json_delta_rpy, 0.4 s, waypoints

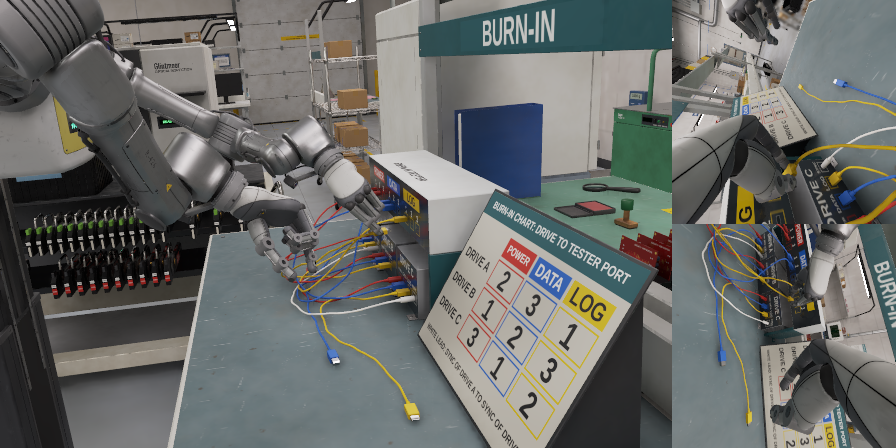R 509 -349 208, 34 -46 -82, 80 60 0, 14, tips 15 29 134, 17 72 135, 7 47 80, -11 43 71. L 682 -107 186, 58 6 -81, -7 100 2, 3, tips 16 -37 134, 17 -64 135, 7 -48 68, -11 -46 60. Base. Camera 458 -1206 523, 12 95 -28, 99 -15 -7

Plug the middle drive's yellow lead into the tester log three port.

{"right": {"position": {"x": -0.1, "y": 0.3, "z": 0.1}, "rotation": {"roll": -0.1, "pitch": 0.0, "yaw": 0.0}, "thumb": {"thumb_x": -0.4, "thumb_y": -0.1, "thumb_z": 0.0}, "index": {"index_x": -0.1, "index_y": 0.3, "index_z": 0.0}, "middle": {"middle_x": -0.1, "middle_y": -0.1, "middle_z": 0.0}, "ring": {"ring_x": 0.0, "ring_y": 0.0, "ring_z": 0.1}}, "left": {"position": {"x": 38.8, "y": -9.9, "z": -3.5}, "rotation": {"roll": -0.4, "pitch": -0.3, "yaw": -2.3}, "grip": 0.00, "thumb": {"thumb_x": 2.0, "thumb_y": -24.0, "thumb_z": -9.0}, "index": {"index_x": 4.6, "index_y": 23.7, "index_z": -10.0}, "middle": {"middle_x": 0.0, "middle_y": -0.1, "middle_z": 0.0}, "ring": {"ring_x": 0.0, "ring_y": 0.7, "ring_z": 0.6}}}
